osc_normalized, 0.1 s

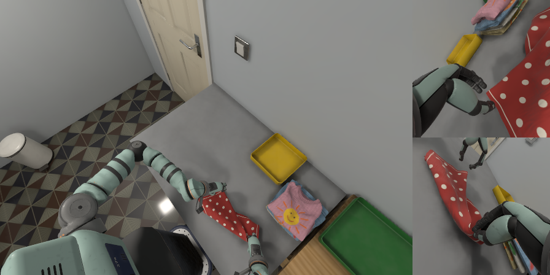R 462 -178 48, 9 10 -99, 67 73 14, 0, tips 11 37 103, 18 43 104, 4 44 104. L 488 65 56, 4 -1 -100, -97 25 -4, 27, tips 13 -19 104, 18 -59 105, 4 -59 105. Base. Camera 394 -127 983, 22 43 -88, 78 -61 -11

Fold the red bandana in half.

[0.000, 0.000, 0.000, 0.000, 0.000, 0.000, 1.00, 0.000, 0.000, 0.000, 0.000, 0.000, 0.000, 0.000, 0.000, 0.000, 0.021, -0.014, -0.006, 0.005, 0.026, 0.018, 0.38, 0.000, 0.000, 0.000, 0.000, 0.000, 0.000, 0.000, 0.000, 0.000, 0.000, 0.000, 0.000]
